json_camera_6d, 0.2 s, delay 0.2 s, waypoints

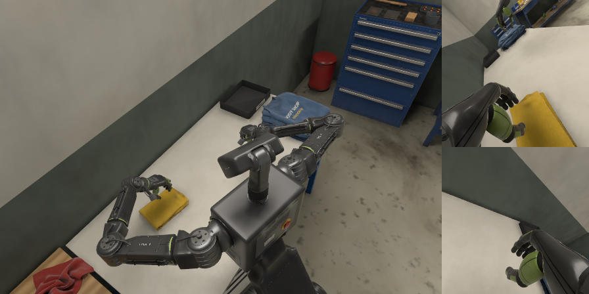R 125 -27 1521, -3 54 84, -41 -78 48, 31, tips 15 24 124, 21 70 125, 4 70 125, -13 71 122, -28 73 109. L -269 219 1430, 9 64 76, -64 63 -45, 42, tips 15 -19 124, 21 -76 125, 4 -76 125, -13 -76 122, -28 -77 109. Base. Camera 1294, -6 -68 -73
{"right": {"position": [0.125, -0.027, 1.521], "rotation": [-0.913, 0.329, -0.243, -0.408, -0.778, 0.478], "gripper": 0.031, "thumb": [0.015, 0.024, 0.124], "index": [0.021, 0.070, 0.125], "middle": [0.004, 0.070, 0.125], "ring": [-0.013, 0.071, 0.122], "little": [-0.028, 0.073, 0.109]}, "left": {"position": [-0.269, 0.219, 1.430], "rotation": [0.763, 0.447, -0.467, -0.640, 0.627, -0.445], "gripper": 0.042, "thumb": [0.015, -0.019, 0.124], "index": [0.021, -0.076, 0.125], "middle": [0.004, -0.076, 0.125], "ring": [-0.013, -0.076, 0.122], "little": [-0.028, -0.077, 0.109]}, "base": [0.000, 0.000, 0.000]}

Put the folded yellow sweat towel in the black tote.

{"right": {"position": [0.125, -0.027, 1.521], "rotation": [-0.913, 0.329, -0.242, -0.407, -0.778, 0.478], "gripper": 0.031, "thumb": [0.015, 0.024, 0.124], "index": [0.021, 0.070, 0.125], "middle": [0.004, 0.070, 0.125], "ring": [-0.013, 0.071, 0.122], "little": [-0.028, 0.073, 0.109]}, "left": {"position": [-0.309, 0.259, 1.407], "rotation": [0.761, 0.443, -0.473, -0.596, 0.766, -0.241], "gripper": 0.048, "thumb": [0.015, -0.015, 0.124], "index": [0.021, -0.078, 0.125], "middle": [0.004, -0.078, 0.125], "ring": [-0.013, -0.078, 0.122], "little": [-0.028, -0.081, 0.109]}, "base": [0.000, 0.000, 0.000]}
